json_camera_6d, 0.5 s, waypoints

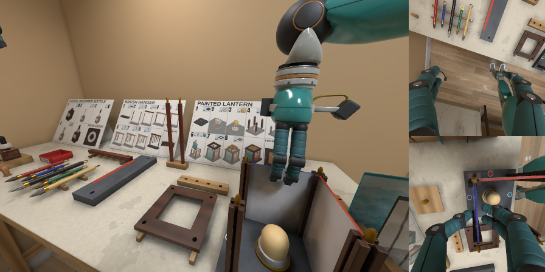R 142 66 256, -3 98 21, -37 18 -91, 15, tips 0 -17 145, 12 16 146, -12 15 146. L -394 -152 211, 0 96 28, 100 2 -6, 126, tips 0 75 145, 12 -74 147, -12 -74 147. Base. Camera 291, 0 -96 -29
{"right": {"position": [0.142, 0.066, 0.256], "rotation": [0.929, 0.105, -0.354, -0.368, 0.183, -0.912], "gripper": 0.015, "thumb": [0.000, -0.017, 0.145], "index": [0.012, 0.016, 0.146], "middle": [-0.012, 0.015, 0.146]}, "left": {"position": [-0.394, -0.152, 0.211], "rotation": [0.068, -0.278, 0.958, 0.998, 0.023, -0.064], "gripper": 0.126, "thumb": [0.000, 0.075, 0.145], "index": [0.012, -0.074, 0.147], "middle": [-0.012, -0.074, 0.147]}, "base": [0.000, 0.000, 0.000]}

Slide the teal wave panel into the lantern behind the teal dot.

{"right": {"position": [0.153, 0.026, 0.243], "rotation": [0.929, 0.106, -0.354, -0.368, 0.183, -0.912], "gripper": 0.017, "thumb": [0.000, -0.018, 0.145], "index": [0.012, 0.017, 0.146], "middle": [-0.012, 0.018, 0.146]}, "left": {"position": [-0.394, -0.152, 0.211], "rotation": [0.077, -0.285, 0.956, 0.997, 0.018, -0.074], "gripper": 0.126, "thumb": [0.000, 0.075, 0.145], "index": [0.012, -0.074, 0.147], "middle": [-0.012, -0.074, 0.147]}, "base": [0.000, 0.000, 0.000]}
